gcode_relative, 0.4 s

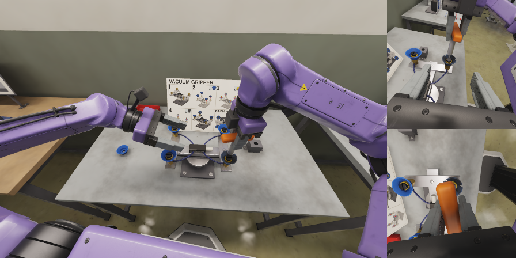R 384 -77 285, 3 1 -100, -96 -28 -3, 28. L 365 89 301, 9 -91 -40, -99 -10 0, 74. Base. Head 9 48. Camera 128 13 600, 67 11 -74, 16 -99 0

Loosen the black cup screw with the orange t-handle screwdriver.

T1 G91 G1 X-0.1 Y0.8 Z-6.3 A-0.3 B1.2 C-7.8 S0.2
